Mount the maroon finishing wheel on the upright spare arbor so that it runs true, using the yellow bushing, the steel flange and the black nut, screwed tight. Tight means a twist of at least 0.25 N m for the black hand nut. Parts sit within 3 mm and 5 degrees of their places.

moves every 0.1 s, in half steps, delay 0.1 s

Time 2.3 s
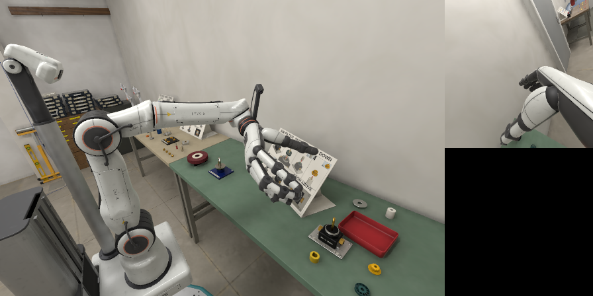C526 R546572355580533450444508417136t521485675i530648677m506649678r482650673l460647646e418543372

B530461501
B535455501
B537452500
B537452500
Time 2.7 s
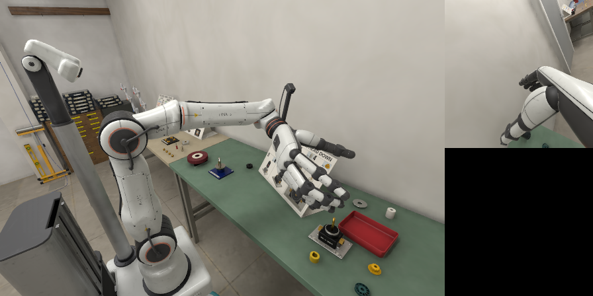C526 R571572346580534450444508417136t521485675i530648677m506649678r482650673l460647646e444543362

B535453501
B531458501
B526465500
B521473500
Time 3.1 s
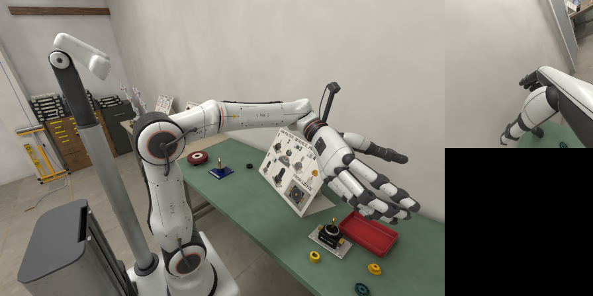C526 R593572337580534450445508417136t521485675i530648677m506649678r482650673l460647646e465543353

B513483500
R494496502
hold
hold
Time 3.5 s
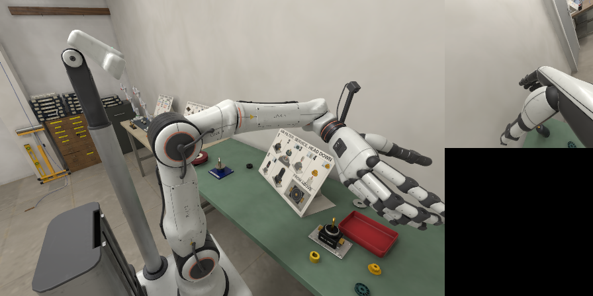C526 R597572335580534450445508417136t521485675i530648677m506649678r482650673l460647646e470543351

hold
hold
hold
hold
R487512512502498506500t500503501i500497501m500497500r500497500l500498501
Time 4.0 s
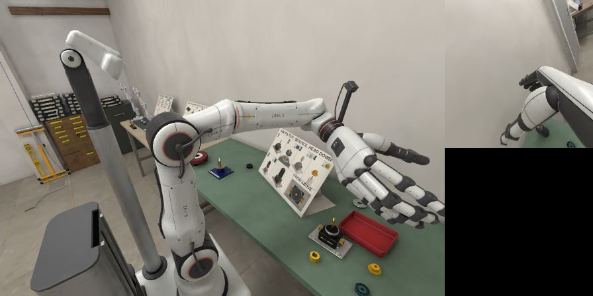C526 R597572335580534450445508417136t521485675i530648677m506649678r482650673l460647646e470543351

R476526525503498514500t500508501i500492501m500491500r500491500l500494503
R463546537505496522500t500511501i500489501m500488500r500488500l500492504
R459564543507494527500t500511500i500488500m500488500r500488500
R459576543509492529500t500511500i500490500m500488500r500488500
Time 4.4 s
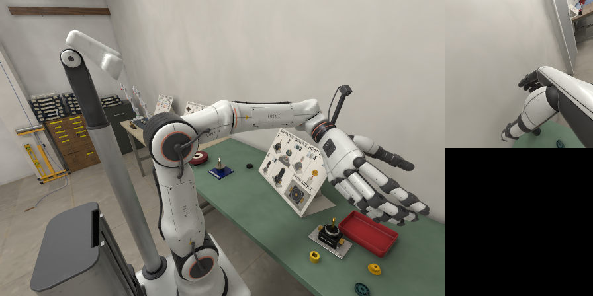C526 R591580341576545453446503416123t521495677i530638678m506639678r482639673l460640649e469543350

R461580542509490529500t500512500i500489500m500488500r500488500l501496502
R464584538510490530500t500513500i500489500m500488500r500488500
R465586536510490530500t500512500i500489500m500488500r500488500l500495502
R468588532510490530500t500511500i500489500m500488500r500488500l500492503
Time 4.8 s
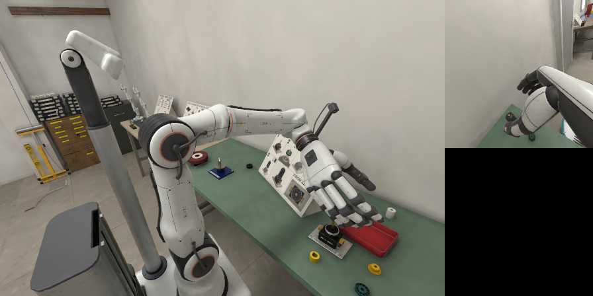C526 R582600351567563461452498413093t521509677i530624678m506623678r482624673l461636652e468543349

R469588530512488530500t500510500i500489500m500489500r500489500l500492503
R471590529512488530500t500508500i500496500m500495500r500495500l500491502
R471590529512488530500t500502500i500495500m500496500r500497500l500488501
R475590528514488529500t500502500l500487500
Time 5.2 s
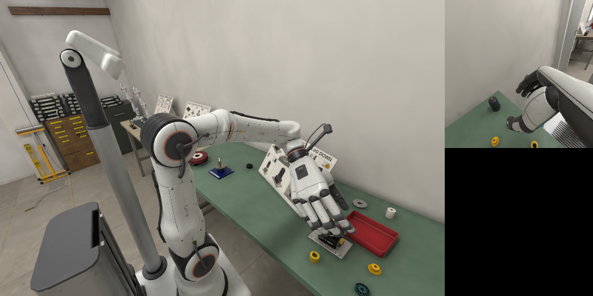C526 R576618357557577470459495409071t521520677i530613678m506612678r482612673l461626655e469543350

R476592525514486529500l500492500
R476594525514486529500t500511499i500494499m500497499
R477594524515486526500t500501500i500499500m500499500
R481592523517486526500i500501500m500501500
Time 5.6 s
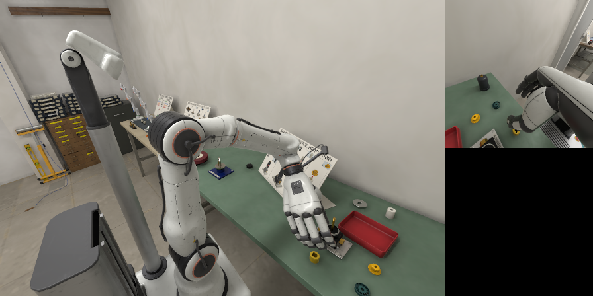C526 R569640364541589481468495405064t521524676i530609678m506610678r482611673l461614655e473543353

R482588520516486524500
R485568517510490515500m500501500
R490546513505496507500
R496522506503498503500
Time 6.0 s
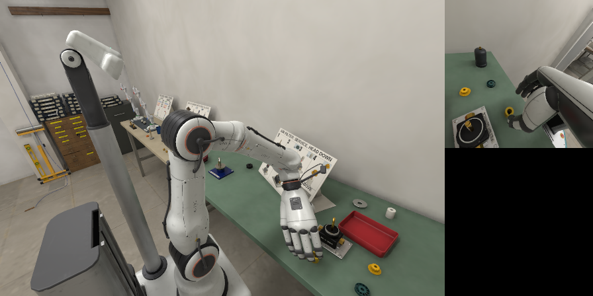C526 R565659370528596493477499403066t521523677i530610678m506610678r482611673l461614655e478544357

hold
hold
R499498498
hold
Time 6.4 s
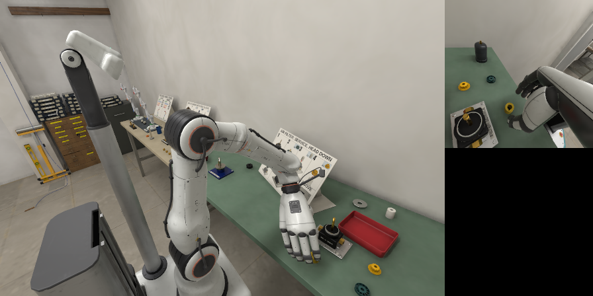C526 R564662371526596494478500402066t521523677i530610678m506610678r482611673l461614655e479544358

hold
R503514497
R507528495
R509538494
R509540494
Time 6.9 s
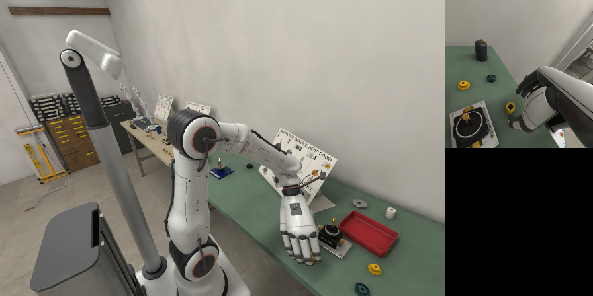C526 R565666370526596494478500402066t521523677i530610678m506610678r482611673l461614655e481544359

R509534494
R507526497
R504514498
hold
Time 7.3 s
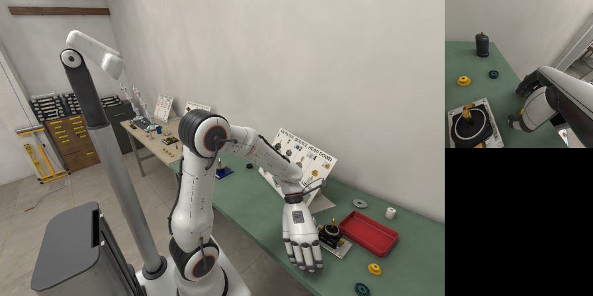C526 R567674369526596494478500402066t521523677i530610678m506610678r482611673l461614655e487546362

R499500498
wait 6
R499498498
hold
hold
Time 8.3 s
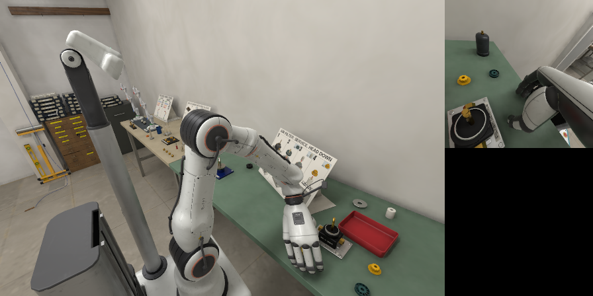C526 R567674369526596494478500402066t521523677i530610678m506610678r482611673l461614655e487546362

hold
R498482501
R496464502
R487454505
R475456512500502500500
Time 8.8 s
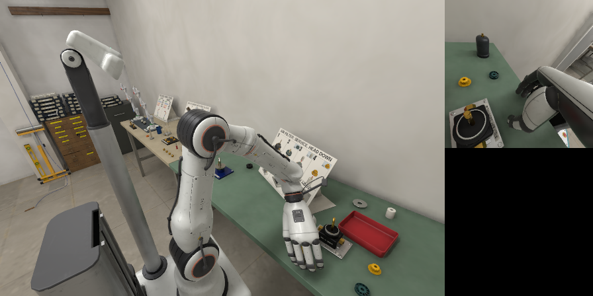C526 R566669370526596494478500402066t521523677i530610678m506610678r482611673l461614655e483545360

R457462526500506500500
R443474534500506500500
R451492528498504501500
R469508519499504503500
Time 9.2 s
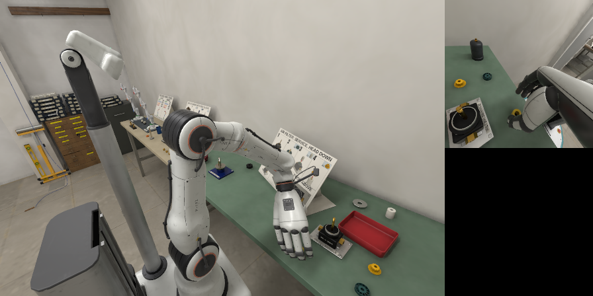C526 R556662376527596493475500403066t521523677i530610678m506610678r482611673l461614655e477544357

R486510508
R496504502
hold
hold
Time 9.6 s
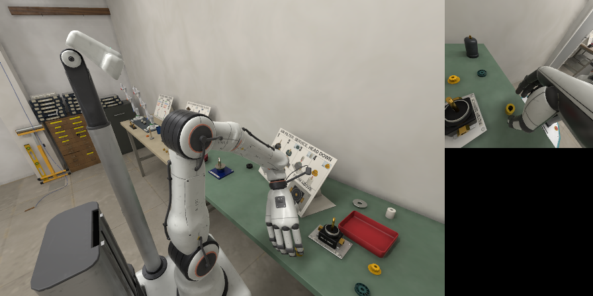C526 R554663377526596492474499404066t521523677i530610678m506610678r482611673l461614655e478544358

R501514497
R501528497
R503536497
R506536498
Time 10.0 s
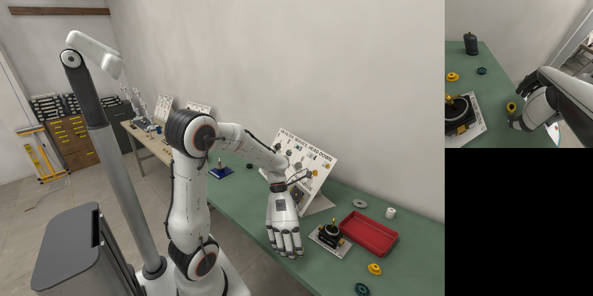C526 R554668377526596492474499404066t521523677i530610678m506610678r482611673l461614655e479544360

R507532497
R507526497
R503514497
hold
